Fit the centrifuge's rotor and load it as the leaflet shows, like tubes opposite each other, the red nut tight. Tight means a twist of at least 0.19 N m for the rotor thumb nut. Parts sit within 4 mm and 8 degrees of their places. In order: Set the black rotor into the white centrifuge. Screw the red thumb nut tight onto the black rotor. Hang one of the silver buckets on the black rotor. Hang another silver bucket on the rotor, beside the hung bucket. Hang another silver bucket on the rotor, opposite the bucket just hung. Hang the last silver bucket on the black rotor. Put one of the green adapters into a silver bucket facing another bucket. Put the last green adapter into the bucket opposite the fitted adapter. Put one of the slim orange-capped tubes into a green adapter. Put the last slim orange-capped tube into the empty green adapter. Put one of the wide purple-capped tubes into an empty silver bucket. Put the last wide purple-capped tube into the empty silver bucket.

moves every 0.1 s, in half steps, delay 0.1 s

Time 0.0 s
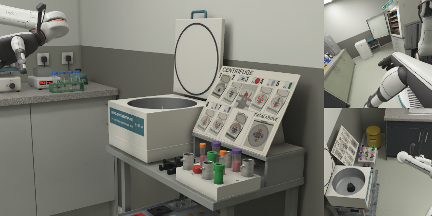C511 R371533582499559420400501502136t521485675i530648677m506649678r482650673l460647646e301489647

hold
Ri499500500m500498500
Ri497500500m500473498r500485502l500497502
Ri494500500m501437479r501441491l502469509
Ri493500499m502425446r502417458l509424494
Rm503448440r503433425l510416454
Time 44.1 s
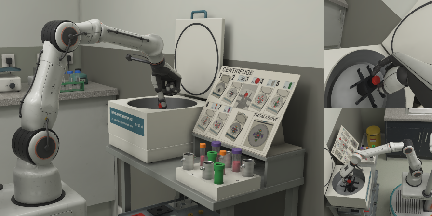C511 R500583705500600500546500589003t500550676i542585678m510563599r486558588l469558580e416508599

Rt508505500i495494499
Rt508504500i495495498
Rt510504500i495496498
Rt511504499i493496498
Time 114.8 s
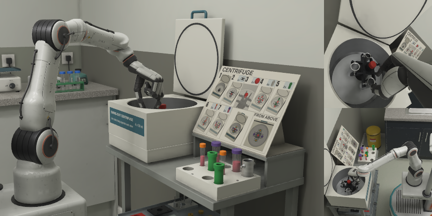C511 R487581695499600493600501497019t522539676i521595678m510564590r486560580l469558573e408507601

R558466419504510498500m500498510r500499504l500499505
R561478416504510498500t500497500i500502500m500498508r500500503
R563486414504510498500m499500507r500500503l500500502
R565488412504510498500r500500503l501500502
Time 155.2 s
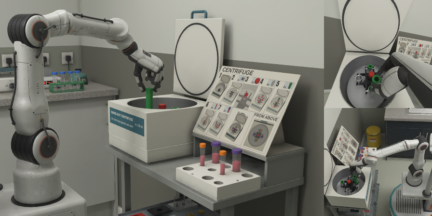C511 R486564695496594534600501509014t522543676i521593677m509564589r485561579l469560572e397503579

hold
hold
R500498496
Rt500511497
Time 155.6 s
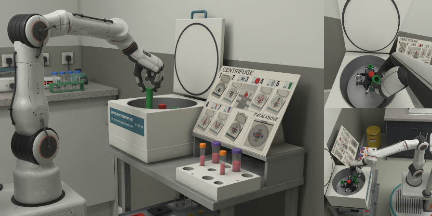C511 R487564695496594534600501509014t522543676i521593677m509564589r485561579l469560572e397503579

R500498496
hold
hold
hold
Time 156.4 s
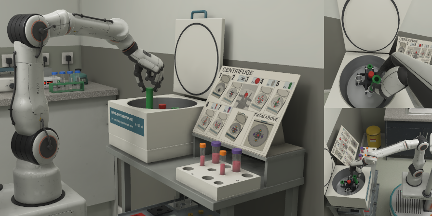C511 R487564695496594534600501509014t521543676i521593677m509564589r485561579l469560572e397503579

hold
hold
hold
hold
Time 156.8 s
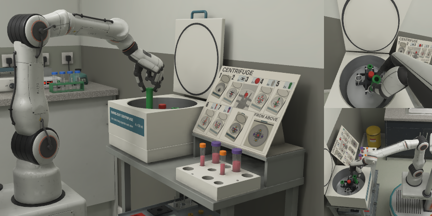C511 R487564695496594534600501509014t521543676i521593677m509564589r485561579l469560572e397503579

hold
hold
R498508500
R494518501502500498500
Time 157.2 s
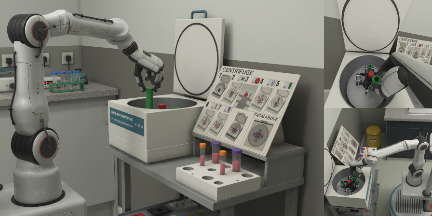C511 R487564695496594534600501509014t521543676i521593677m509564589r485561579l469560572e397503579

R496526500
R498526498
R500536498
R500548498
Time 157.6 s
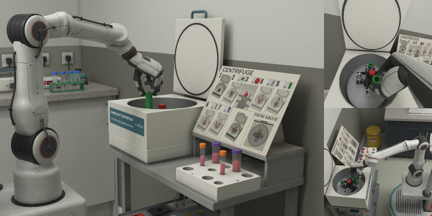C511 R486569695497594535600500509014t521543676i521593677m509564589r485561579l469560572e397503579

R500560498
R500562498
R500554498
R498540498
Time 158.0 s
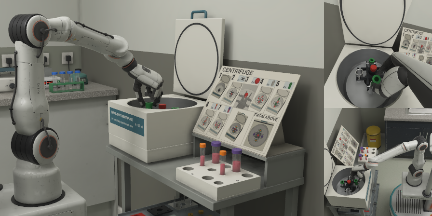C511 R486581695497594535600500509014t521543676i521593677m509564589r485561579l469560572e398503580

R498528500502504500500
R498520500500506500500
R498510500
hold
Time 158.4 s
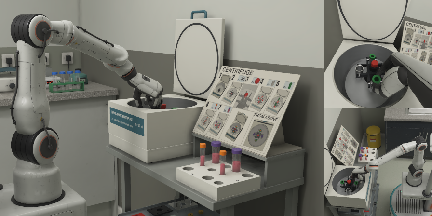C511 R486589696498594535600500506014t521543676i521593677m509564589r485561579l469560572e399503582

hold
hold
hold
hold
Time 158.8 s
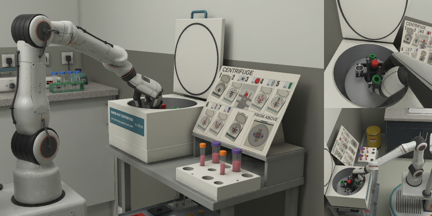C511 R486589696498594535600500506014t521543676i521593677m509564589r485561579l469560572e399503582

hold
hold
Rt501510498i502490498
Rt500504499i501495499
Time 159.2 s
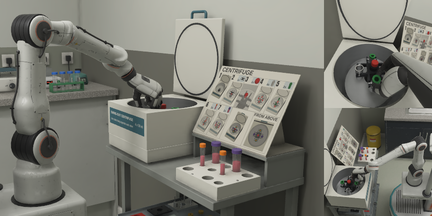C511 R486589696498594535600500506014t521543676i521593677m509564589r485561579l469560572e399503582

Rt500499500i499500500
Rt500499500i500501500
Rt500499500i500502500
Rt500498500i500502500
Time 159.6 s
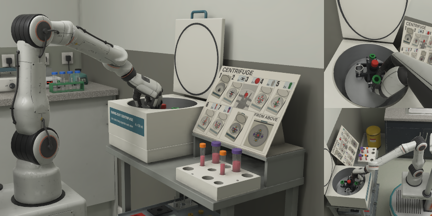C511 R486589696498594535600500506016t521541676i521594678m509564589r485561579l469560572e399503582

Rt500496500i500504500
Rt500496500i500503500m500500501r500500501l500500501
Rt500495500i500501500m500499507r500499502l500499502
Rm500497510r501497509l500497507
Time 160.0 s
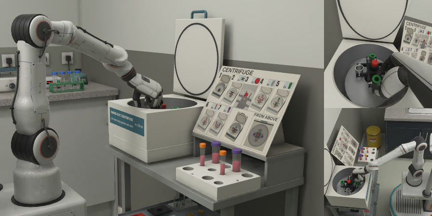C511 R486589696498594535600500506022t521537676i521599678m509564590r485561580l468559572e399503582

Ri500500501m500498511r501498506l501496507
R500490498i500501500m500498506r501496506l501498507
R500478498m499500503r500498505l501501504
R500458498m499501503l501500502
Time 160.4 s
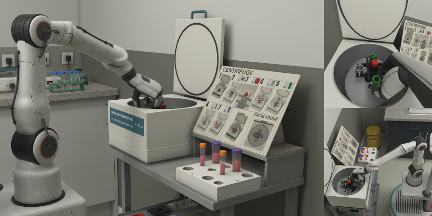C511 R486589696498594535600500506024t521535676i521599678m509561602r487557587l469555580e399503582

R500442498l501500502
R503436492m500501503r499501502
R508436483l500500502
R510450479r500501502
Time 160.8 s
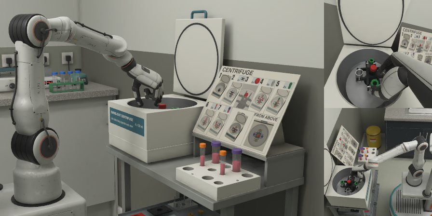C511 R486578695498594535600500506025t521535676i522600678m509561604r486556592l470556583e398503580

R512472479
R508488485
hold
R500498498
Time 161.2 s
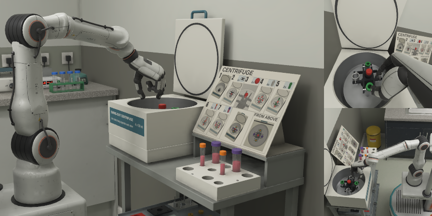C511 R488570691498594535600500506025t521535676i522600678m509562605r486557594l469556585e396503577

hold
hold
hold
hold
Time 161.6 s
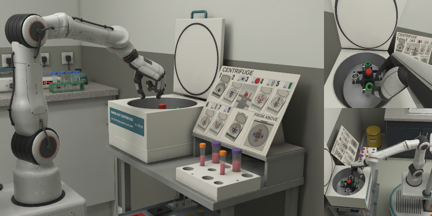C511 R488570691498594535600500506025t521535676i522600678m509562605r486557594l469556585e396503577

hold
Rt500498501i500501501
Rt500489503i501512503m499500512
Rt500473503i501527503m498510541
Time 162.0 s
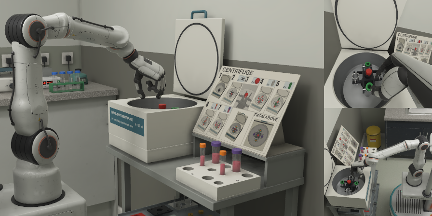C511 R488570691498594535600500506026t521534676i522601678m509562605r486557594l469556585e396503577

Rt501462500i506537499m497548565
Rt501464496i510532496m498579554
Rt500478496m502563525
Rt500490497i506508498m503535502
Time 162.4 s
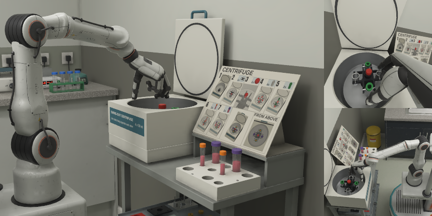C511 R488570691498594535600500506109t521494678i528640679m506609675r486557594l469556585e396503577

Rm502516499
Rm501510500
hold
hold
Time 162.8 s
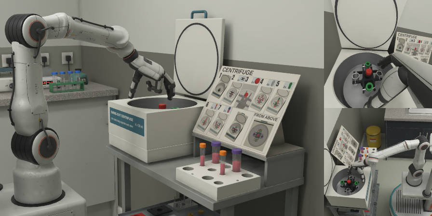C511 R488570691498594535600500506136t521485675i534648677m509649678r486557594l469556585e396503577

R507498487500502500500t500510502i500492501m500494500
R515498473500504500500t500516502i500486501m500488500
R525498452500506500500t500516501i500486500m500488500
R532498437498510500500t500511500i500488500m500488500
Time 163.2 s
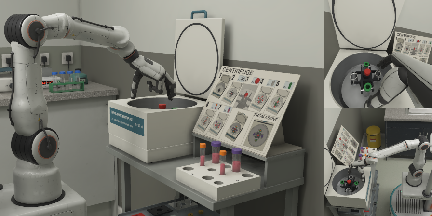C511 R490570688498594535600500504119t522497677i534636678m509640678r486557594l470556585e395503576

R544496420498512500500t500510500i500488500m500488500
R549498410496514500500t500512500i500487500m500488500
R552500407496514502500t500512500i500488500m500488500
R552502407496514502500t500510500i500488500m500488500
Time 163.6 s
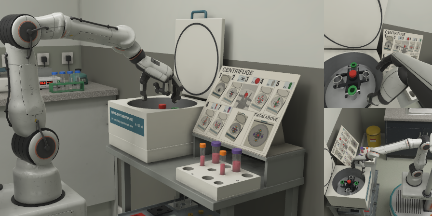C511 R500570670501594534600501495088t522512677i534620678m509624678r486557594l470556585e390504573

R552506407496516500500t500509500i500488500m500488500
R551510409494516499500t500509500i500488500m500488500
R551512409494516499500t500509500i500488500m500488500
R551516409494516499500t500509500i500488500m500488500
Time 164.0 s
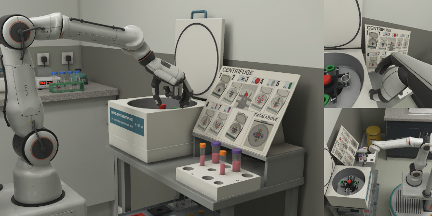C511 R510571652503595532599501486064t522523677i534606678m509610678r486557594l470556585e388504573

R551518409494516499500t500510500i500495500m500488500
R553518409494516499500t500511500i500495500m500495500
R553518409494516499500t500504500m500495500
R553520409496516500500t500505500
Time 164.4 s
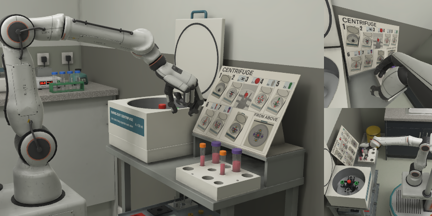C511 R522576630506596528596502474037t522537677i534594678m509596678r486557594l470556585e390503576

R551524413494516499500t500503499i500498500
R546530422494516499500t500502500i499500500
R534546443496512500500t500501500i500501500
R519558468i500501500
